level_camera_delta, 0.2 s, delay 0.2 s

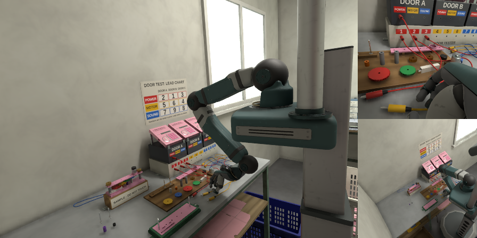R 103 506 837, -58 81 -7, -13 -1 99, 10, tips 17 28 106, 18 64 108, 6 43 74. Camera 527, -2 18 98, 99 10 0

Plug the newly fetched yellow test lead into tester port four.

R474520501500492499498t501502501i500500500m501500501
